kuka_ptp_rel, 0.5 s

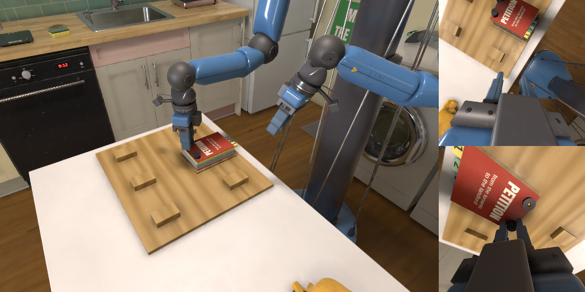R joints -7 6 91 0 -97 -127, 470 -170 66, 0 0 -100, 73 68 0, 22. L joints -40 -23 135 0 -89 -33, 300 30 174, 30 -26 -92, -92 -33 -21, 37. Torso joints 781. Base. Camera 789 473 612, -44 -65 -62, -82 57 -1

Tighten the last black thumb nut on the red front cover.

R: PTP_REL {A1 0.02, A2 -0.03, A3 -0.18, A4 0.02, A5 0.31, A6 63.25}
R: GRIP(0.0)
